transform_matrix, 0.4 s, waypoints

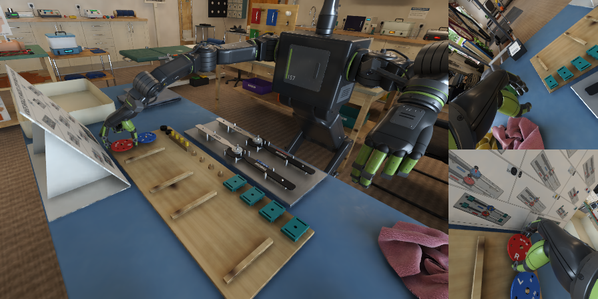R 732 -249 27, 1 -1 -100, 87 -50 2, 66, tips 15 6 125, 24 88 126, 7 88 125, -9 40 60, -21 40 55. L 479 392 181, 0 1 -100, -100 -1 0, 24, tips 15 -27 125, 24 -67 125, 6 -67 125, -10 -40 66, -21 -39 60. Base. Camera 906 456 440, -57 -62 -55, -76 65 4
right matrix: 0.500 0.866 0.012 0.732 0.866 -0.500 -0.009 -0.249 -0.002 0.015 -1.000 0.027; gripper: 0.066; thumb: 0.015 0.006 0.125; index: 0.024 0.088 0.126; middle: 0.007 0.088 0.125; ring: -0.009 0.040 0.060; little: -0.021 0.040 0.055
left matrix: 0.008 -1.000 -0.001 0.479 -1.000 -0.008 0.008 0.392 -0.008 0.001 -1.000 0.181; gripper: 0.024; thumb: 0.015 -0.027 0.125; index: 0.024 -0.067 0.125; middle: 0.006 -0.067 0.125; ring: -0.010 -0.040 0.066; little: -0.021 -0.039 0.060
base: 0.000 0.000 0.000

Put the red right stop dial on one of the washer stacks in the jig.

right matrix: 0.500 0.866 0.012 0.732 0.866 -0.500 -0.009 -0.249 -0.002 0.015 -1.000 0.030; gripper: 0.051; thumb: 0.015 0.015 0.125; index: 0.023 0.084 0.126; middle: 0.007 0.081 0.124; ring: -0.010 0.041 0.057; little: -0.021 0.041 0.052
left matrix: 0.008 -1.000 -0.002 0.479 -1.000 -0.008 0.008 0.392 -0.008 0.002 -1.000 0.181; thumb: 0.015 -0.027 0.124; little: -0.021 -0.039 0.059
